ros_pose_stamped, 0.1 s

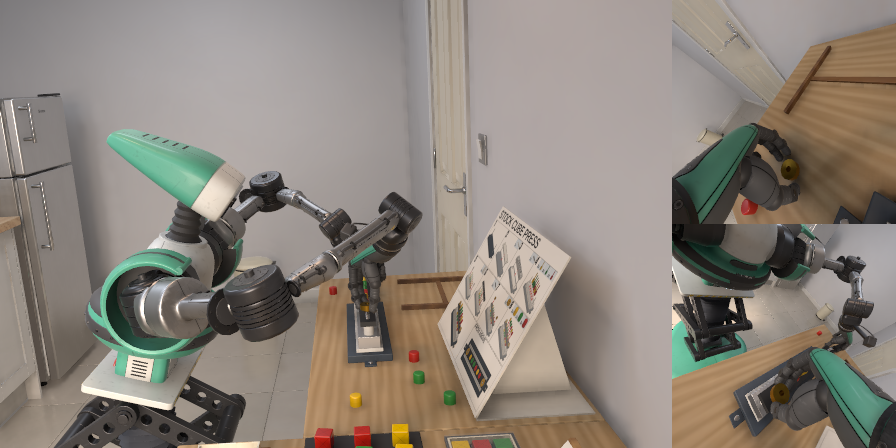R 483 -108 113, -2 -3 -100, -51 86 -1, 22, tips 14 26 125, 24 62 126, 6 63 125, -10 43 56, -22 42 51. L 487 279 20, 0 0 -100, -49 -87 0, 40, tips 15 -18 125, 24 -74 125, 6 -73 126, -10 -40 66, -21 -39 59. Base. Camera 468 -1353 544, -3 98 -21, 100 1 -7
right_pose: {position: {x: 0.4829, y: -0.1079, z: 0.1133}, orientation: {x: 0.263, y: -0.964, z: 0.011, w: 0.015}}
right_gripper: {position: 0.0218}
right_thumb: {thumb_x: 0.0142, thumb_y: 0.0260, thumb_z: 0.1247}
right_index: {index_x: 0.0245, index_y: 0.0623, index_z: 0.1261}
right_middle: {middle_x: 0.0064, middle_y: 0.0633, middle_z: 0.1250}
right_ring: {ring_x: -0.0101, ring_y: 0.0429, ring_z: 0.0560}
right_little: {little_x: -0.0217, little_y: 0.0417, little_z: 0.0514}
left_pose: {position: {x: 0.4866, y: 0.2787, z: 0.0201}, orientation: {x: -0.967, y: 0.254, z: 0.000, w: 0.001}}
left_gripper: {position: 0.0398}
left_thumb: {thumb_x: 0.0152, thumb_y: -0.0184, thumb_z: 0.1246}
left_index: {index_x: 0.0240, index_y: -0.0736, index_z: 0.1252}
left_middle: {middle_x: 0.0061, middle_y: -0.0728, middle_z: 0.1256}
left_ring: {ring_x: -0.0100, ring_y: -0.0403, ring_z: 0.0660}
left_little: {little_x: -0.0210, little_y: -0.0390, little_z: 0.0593}
base: {forward: 0.0000, left: 0.0000, turn_left: 0.000}

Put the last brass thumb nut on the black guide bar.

right_pose: {position: {x: 0.4822, y: -0.1080, z: 0.1089}, orientation: {x: 0.264, y: -0.964, z: 0.010, w: 0.016}}
right_gripper: {position: 0.0068}
right_thumb: {thumb_x: 0.0172, thumb_y: 0.0400, thumb_z: 0.1207}
right_index: {index_x: 0.0229, index_y: 0.0545, index_z: 0.1236}
right_middle: {middle_x: 0.0062, middle_y: 0.0588, middle_z: 0.1234}
right_ring: {ring_x: -0.0102, ring_y: 0.0432, ring_z: 0.0557}
right_little: {little_x: -0.0217, little_y: 0.0417, little_z: 0.0504}
left_pose: {position: {x: 0.4869, y: 0.2787, z: 0.0147}, orientation: {x: -0.967, y: 0.254, z: 0.000, w: 0.001}}
left_gripper: {position: 0.0314}
left_thumb: {thumb_x: 0.0152, thumb_y: -0.0224, thumb_z: 0.1246}
left_index: {index_x: 0.0240, index_y: -0.0686, index_z: 0.1252}
left_middle: {middle_x: 0.0061, middle_y: -0.0668, middle_z: 0.1256}
left_ring: {ring_x: -0.0100, ring_y: -0.0405, ring_z: 0.0655}
left_little: {little_x: -0.0206, little_y: -0.0390, little_z: 0.0595}
